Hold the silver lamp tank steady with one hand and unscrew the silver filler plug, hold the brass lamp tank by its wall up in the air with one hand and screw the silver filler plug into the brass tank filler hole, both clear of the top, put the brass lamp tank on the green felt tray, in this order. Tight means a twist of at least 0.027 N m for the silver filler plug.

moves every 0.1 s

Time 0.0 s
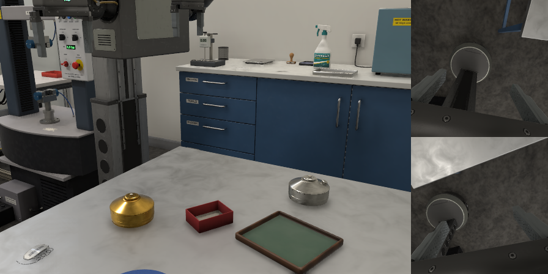C517 R417520476500600500438500421110e367427508 L484515576500600500438500421110e531431615

hold
R500502500 L500502500
R500507500e500507500 L500507500e500507500
R500514501e500514500 L500514500e500514500
R500521501e500521500 L500521500e500521500
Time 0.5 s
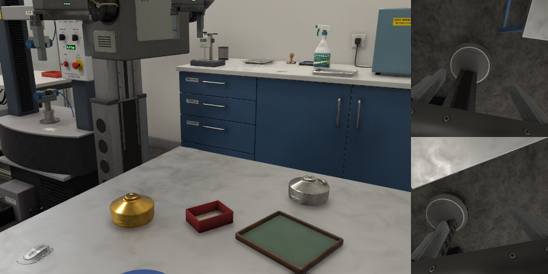C517 R417522476500600500438500421110e367429508 L484517576500600500438500421110e531434615

R500526500e500524498 L500526500e501525499
R500527500e500526498 L500527501e501526498
R500526500e500525498 L500527501e501525499
R500523500e500523499 L500524500e500523500
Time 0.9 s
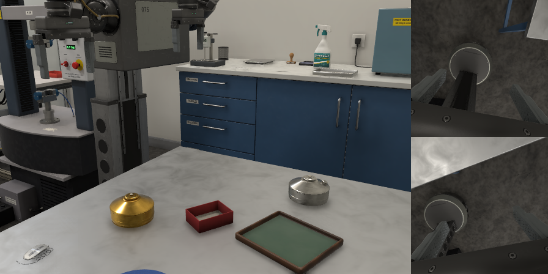C517 R417533476500600500438500421110e367439507 L484527576500600500438500421110e532443614

R500521500e500522500 L500522500e500522500
R500521500e500522501 L500520500e500522501
R501523500e500523500 L500522501e500523501
R500523501e500524500 L501523501e500524501
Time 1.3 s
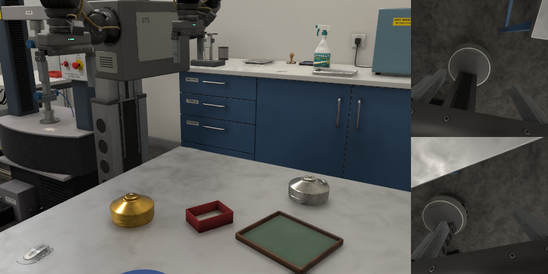C517 R417541476500600500438500421110e367448507 L484536576500600500438500421110e532452614

R500523500e500523500 L501524500e500524500
R500522500e500522501 L500522500e500523500
R500522500e500522500 L500522500e500522500
R500521501e500522500 L500521500e500522500
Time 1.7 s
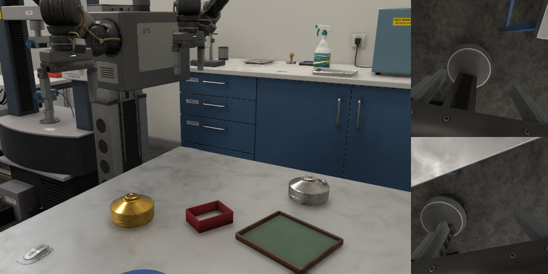C517 R417550476500600500438500421110e367457507 L484545576500600500438500421110e532461614

R500517501e500520502 L500518500e499519502
R500511500e500514503 L500511501e499514503
L500504501e499506503
hold
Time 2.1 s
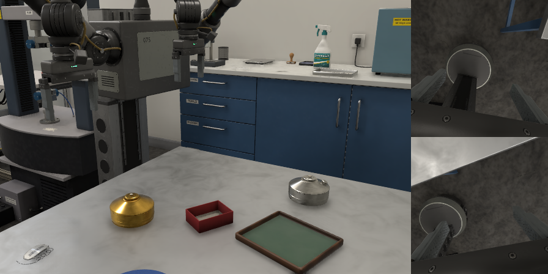C517 R417555476500600500438500421110e367462508 L484550576500600500438500421110e531467615

hold
hold
hold
B502500501
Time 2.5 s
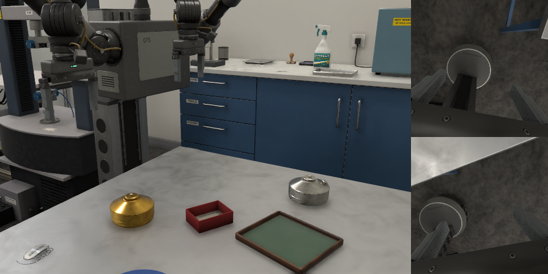C517 R417555476500600500438500421110e367462508 L484550576500600500438500421110e531467615

B508500505
B517500511
B527500518
B536501524
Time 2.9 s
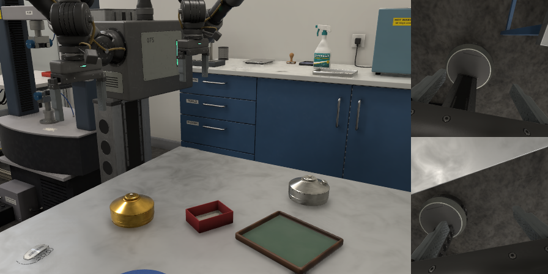C517 R426555472501600500440500420110e376463503 L490550574500600500440500420110e537467614

R504501499 B545501530
B552502534
B558502538
B563502541
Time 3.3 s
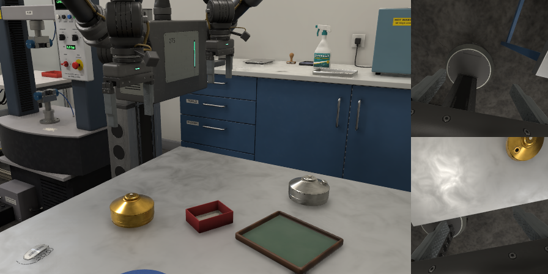C517 R460555460500600500449500414110e407463486 L513550568500600500449500414110e555467613

B568503543
B569503545
R502500501 B571503546
B570503545
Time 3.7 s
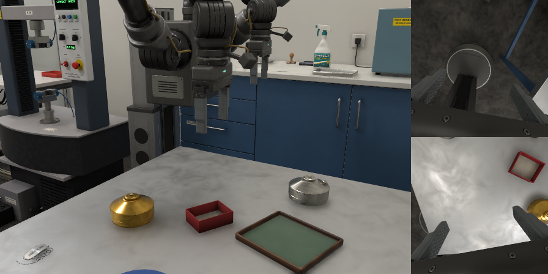C517 R507555449500600500460500408110e450462468 L545550563500600500460500408110e581467613

B569503545
B567503543
B562502539
B556502536
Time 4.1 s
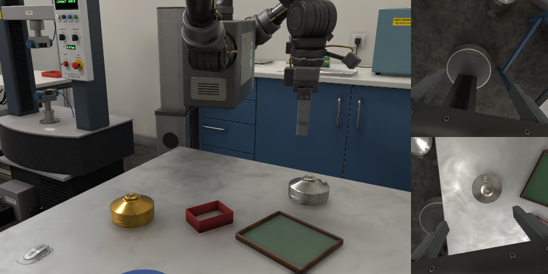C517 R554556444500600500473500404110e495462456 L577550563500600500473500404110e606467617

B549502532
B541502527
B533501520
R497499500 B523501513
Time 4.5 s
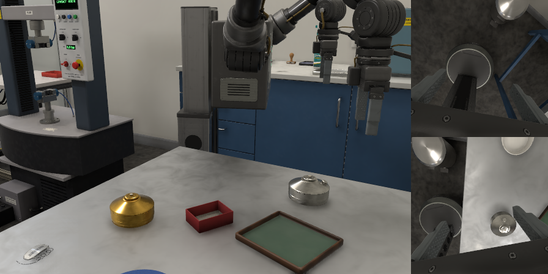C517 R584555445500600500481500402110e524462451 L597550565500600500481500402110e621467621

B513501508
B505501502
B502500494
B504500484
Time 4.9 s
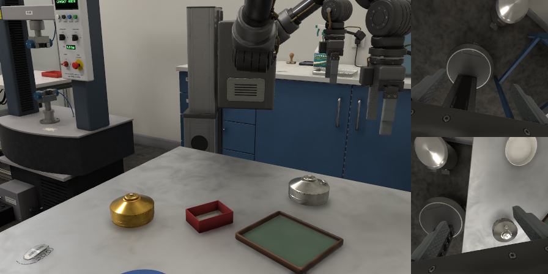C517 R587555444500600500481500402110e528462450 L600550565500600500481500402110e625467621

B507500474
R501501499 B510500463
L501501498 B512500453
R498500499 B514500444
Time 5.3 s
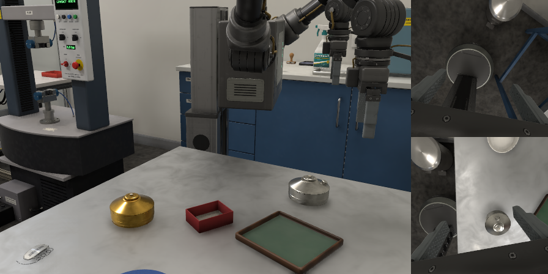C517 R576555438500600500472500404110e518463450 L601550556500600500472500404110e631467610

B516499437
R498500500 B519499430
B520499425
B521499419
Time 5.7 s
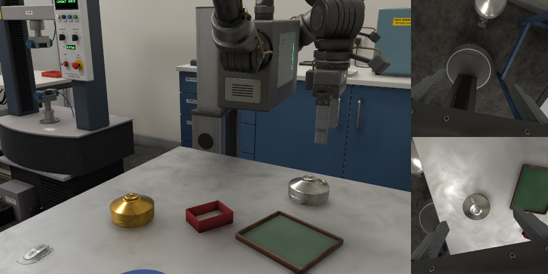C517 R553555429500600500454500411110e498463452 L600550540500600500454500411110e640467587

B522499416
L498499500 B523498414
R499500500 B522498413
B522498415
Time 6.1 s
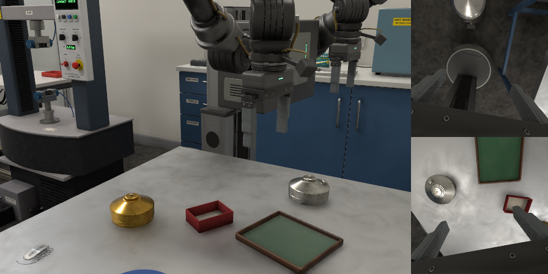C517 R522555425500600500434500425110e474463460 L595550520500600500434500425110e644467556

B522498418
B521498421
B519499426
R500499500 B518499433
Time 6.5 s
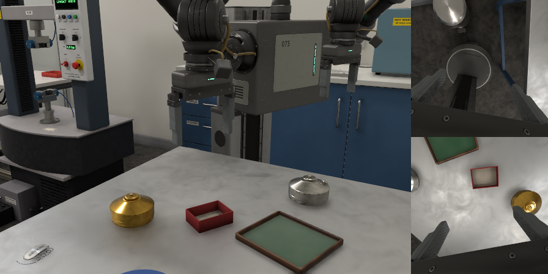C517 R493555427500600500418500442110e454463473 L585550504500600500418500442110e642467528

B516499439
R501499500 B514499447
L501500501 B511499457
B509499467
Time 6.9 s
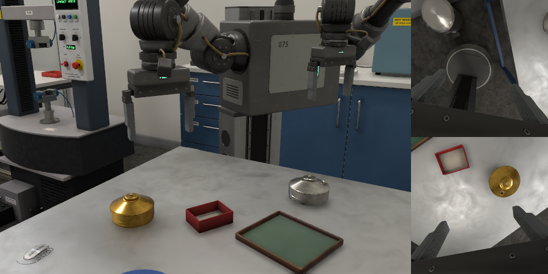C517 R473555433500600500410500456110e442463484 L577550494500600500410500456110e636467509

B507500477
R502500500 B504500488
L502500500
hold
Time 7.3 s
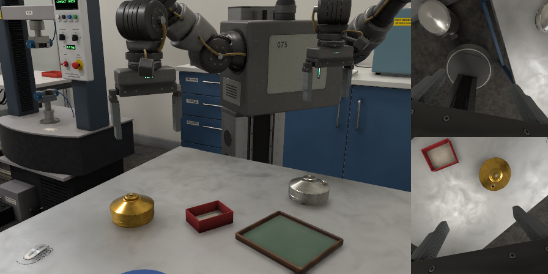C517 R468556435500600500408500460110e440463487 L574550492500600500408500460110e635467503

hold
hold
hold
R507502500500497498500 L499502494501498501474e500498502
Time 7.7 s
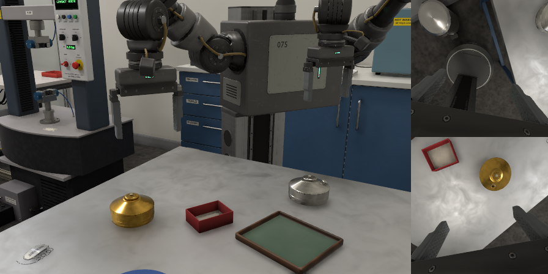C517 R468555435500600500408500460110e440463487 L575550492500600500408500460110e635467503

R517504501500492495500 L498505488501495503460e500497502
R532508502499486491500 L496508476502491505500e501505497
R543510502499480488500 L494512467503488506500
R554514502498476484500 L493515458504486508500
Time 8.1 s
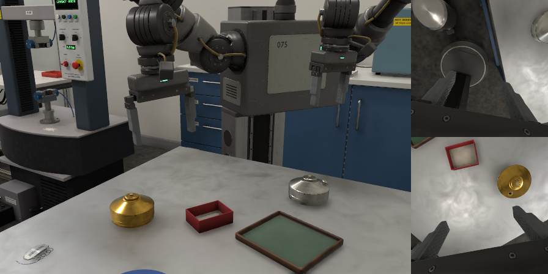C517 R479558435510599500417508445110e438466484 L573553484495600503413497450072e635469502

R559514502496473482500 L492517454504484509500
R561515503494473482500 L493517453505483509500
R561514503493473481500 L492517453505483509500
R563514504491473481500 L491517452506483509500
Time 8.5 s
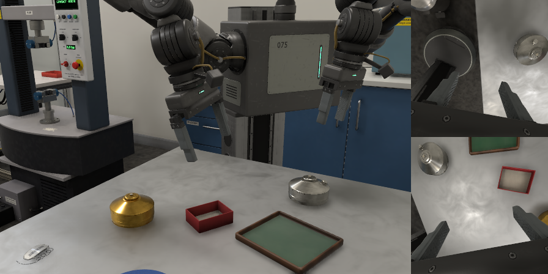C517 R502564436533594501446520418110e436474477 L570560466482598507427492432070e635480495

R562514502489474481500 L491517452506484509500
R562514503487474480500 L491518451507483508500
R561513502487476480500 L492517453507484508500
R558511503486478481500 L492516456507485508500
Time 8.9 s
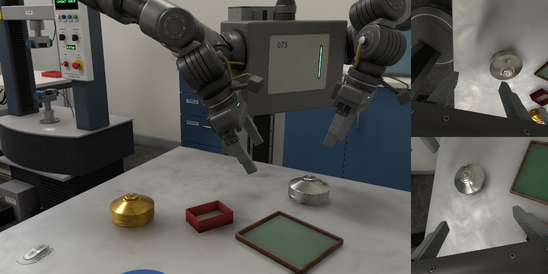C517 R526569437555584502482515403110e439483466 L566567447469594512445492417070e627491489

R551510503487481484500 L493514460507486507500
R539507502489485487500 L494510470505489505500
R526505502492490491500 L495506480503493503500
R513502501496495494500 L498502490
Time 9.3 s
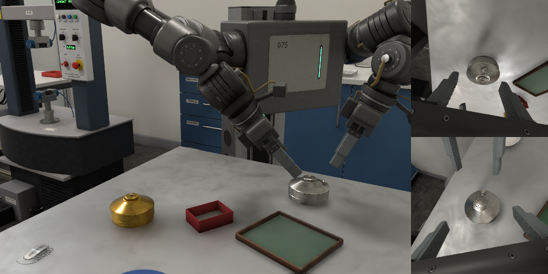C517 R542573437567574504504502400110e445488458 L564571434461591514458496409070e616499486

L499501497
L500500500500499500500
hold
hold
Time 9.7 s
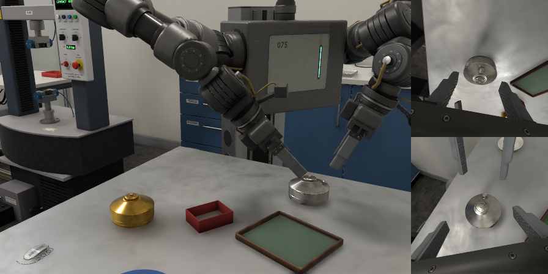C517 R543573438569572504506500400110e445490457 L564571434460591514459496409070e615500486

R503504500 L500501500500500500484
R506509499 L499503500500500500468e502498500
R510517499 L498505500
R513523498500501501500 L497507500500500500460
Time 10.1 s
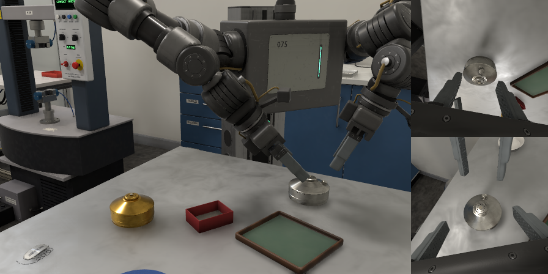C517 R545576437569572504506500400110e448490454 L563572434460591514460496409052e615500486

R516526499 L496509500500501500470
R516525499 L496510499500500500481
R514521500 L496509499
R511516500 L497508500
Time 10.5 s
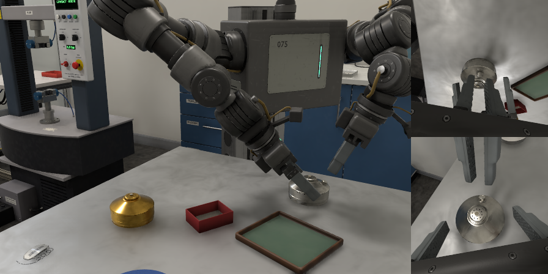C517 R551586437568573504505501400110e457495447 L562576433460591514459496409019e614502486

R508511501 L498506500
R506507501 L498504500
L499502500
hold
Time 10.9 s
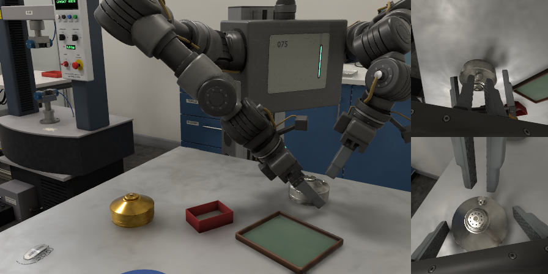C517 R554589437569573504505500400110e460497445 L561578433460591514459496409019e613504485

hold
hold
R500500500499500500460 L499502501
R500500500500500500460 L498504501
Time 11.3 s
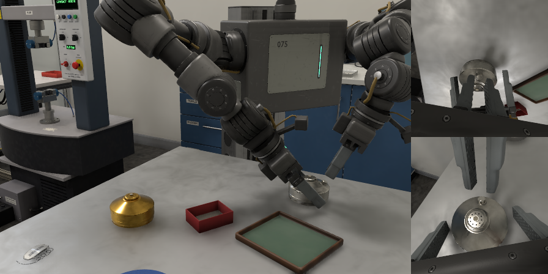C517 R554589437569573503505500400102e460497445 L561578433460591514460496409019e614504485

R500500500500500500460 L497508501
R500500500500500500460 L496509502
R500500500500500500460 L496509502
R500500500500500500490 L497507501
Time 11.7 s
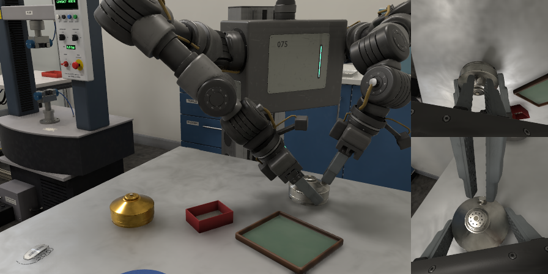C517 R554589437569573504505500400084e460497445 L559581434460591514460496409019e613506485

R500500500500500500490 L498504501
R500500500500500500490
hold
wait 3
L500501499
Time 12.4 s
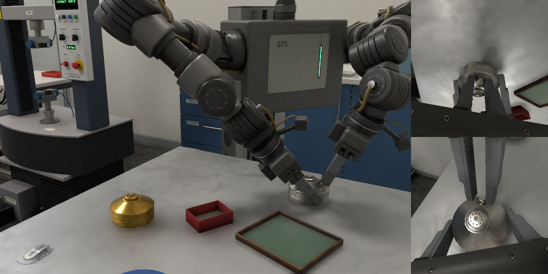C517 R554589437569573503505500400084e460497445 L559582434460591514460496409019e613507485

L500502499500501500482
L499502500
hold
hold
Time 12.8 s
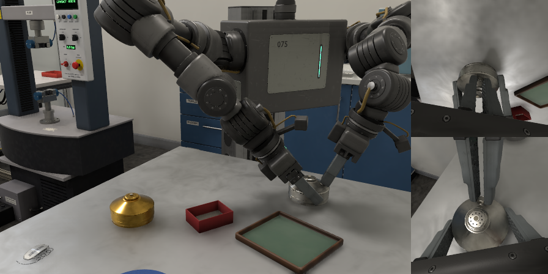C517 R554589437569573503505500400084e460497445 L559583434460591514459496409011e612507485

L500501500502496500500e502497501
L500501500509479497500
L500500500518460494500e501499500
L500500500523447492500e500499501
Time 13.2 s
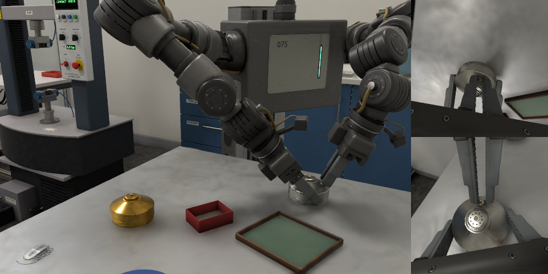C517 R554589437569573503505500400084e460497445 L559583434460591515492512401011e613507485

L500500500524445491500e500499500
R501500501 L500500500524444491500e500500500
L500500500524444492500e500500501
L500500500524444492500e502500500
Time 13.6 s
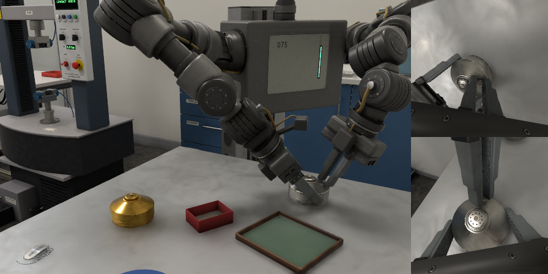C517 R554589437569573503505500400084e460497445 L559583434460591514562538432011e613506485

L500501499524444492500e501500500
L500501499524444491500e499499500
L500501499525444491500e500500499
L500501499524445491500e499499500
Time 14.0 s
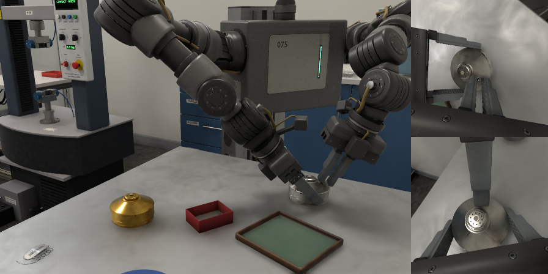C517 R554589437569573503504500400084e460497445 L559582434460591515592539507011e613506485

L500501499524444491500e500499500
L500501499524444491500e500499500
L501501499524444492500e500500501
L501501500524445492500e500503500
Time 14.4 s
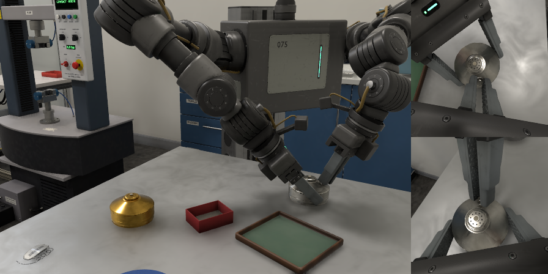C517 R554589437569573503504500400084e460497445 L559582434460591514562515577011e613506485

L501501500524444491500e500501500
L501501500525444491500e499500500
L501501500525444491500e499499500
L500501500525444492500e500501500
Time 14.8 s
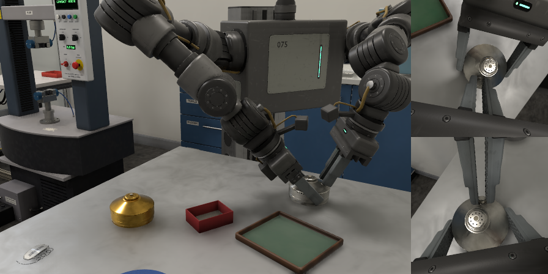C517 R554589437569573503505500400084e460497445 L559582434460591514493481598011e613506485

L500501500524444491500e499501500
L500501500525444491500e499502499
L500501500525445491500e498499500
L500501500524445492500e501500500
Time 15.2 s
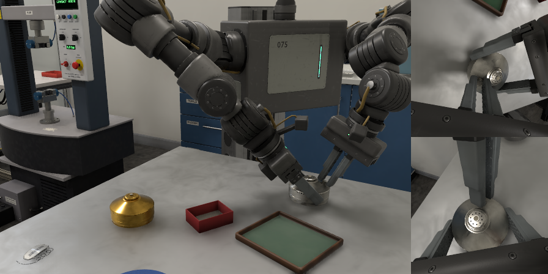C517 R554589437569573503505500400084e460497445 L559582434460591515428459556011e613506485

L500500500524444492500e501502500
L500500500525444492500e501501500
R500500500 L500500500523447492510
L500500500515465494507e499500500
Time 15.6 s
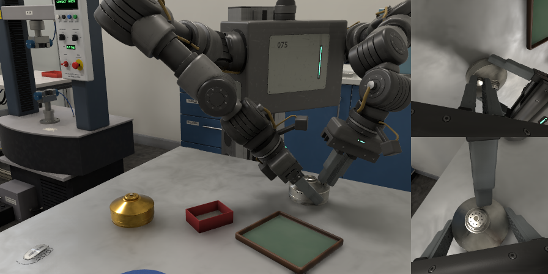C517 R554589437569573503505500400084e460497445 L559582434460591514409463481015e613506485

L499500500507484498500
L500500500
L500500500498504501500
L501499500490522503500
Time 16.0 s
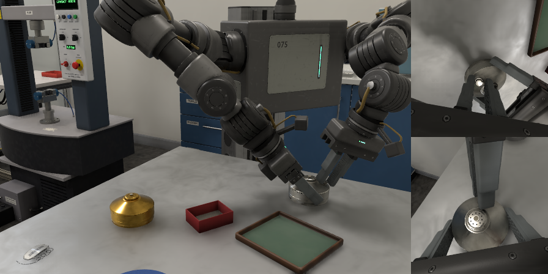C517 R554589437569573504505500400084e460497445 L559583434460591514409464479018e613506485

L501499500482541506500
L501499500477552508500
L501499500476555509500
L501499500475556509500
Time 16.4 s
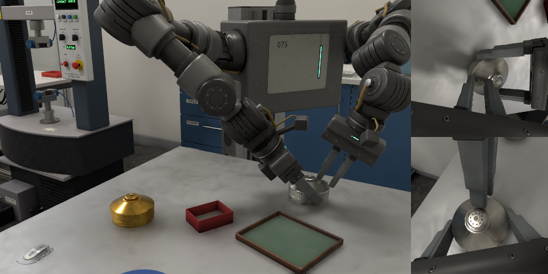C517 R554589437569573503505500400084e460497445 L559582434460591515424459551018e614503486

L501499500475556509500
L501499500475556508500
L500499500475556508500
L500500500475556508500e500497501
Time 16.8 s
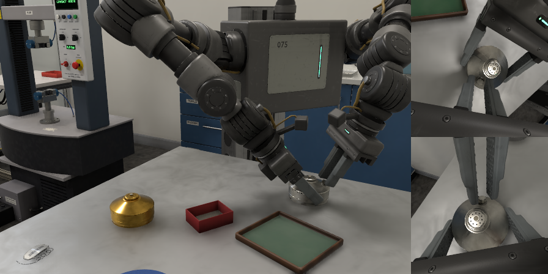C517 R554589437569573503505500400084e460497445 L559582434461591514488480597018e614499487

L500500501476555509500
L500500500476555509500e501503499
L500500500475556509500
L500500500475556508500e500503499
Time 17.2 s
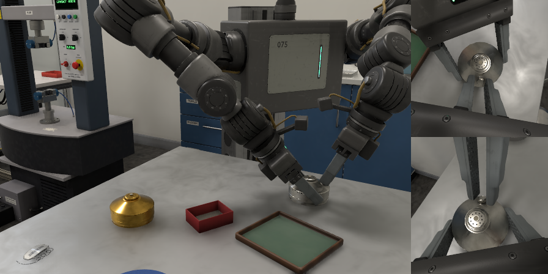C517 R554589437569573503505500400084e460497445 L559582434460591514558513580018e614499487

L501500501475556508500
L500500501475556508500e500500500
L501500500475556508500
L500500500476556509500e500501500
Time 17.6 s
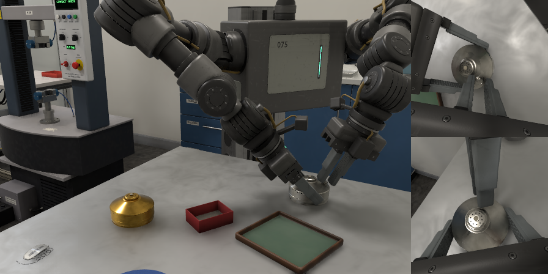C517 R554589437569573503505500400084e460497445 L559582434460591514591537520018e614499487

L500499500476556509500e500503499
L500500500476556509500
L500500500475556509500e500500500
L500500501475556508500e500500500
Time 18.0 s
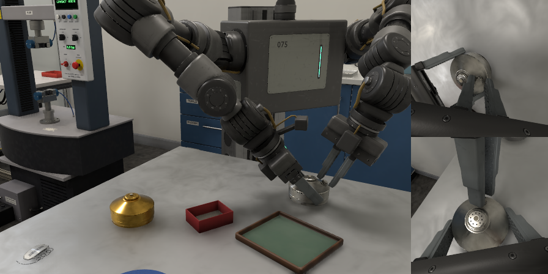C517 R554589437569573503505500400084e460497445 L559582434460591515565539435018e614499487

L500499500475556509500
L500499500475556509500e500500500
L500500500475556508500
L500500500475556508500e500501500
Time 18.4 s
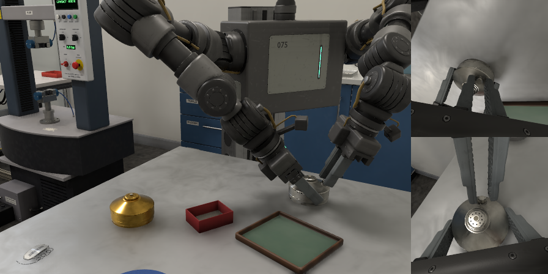C517 R554589437569573503505500400084e460497445 L559582434460591514495513401018e614499487

L500500500477552508500
L500500501485534506500
L501500501494515502500
L500499500499503500500
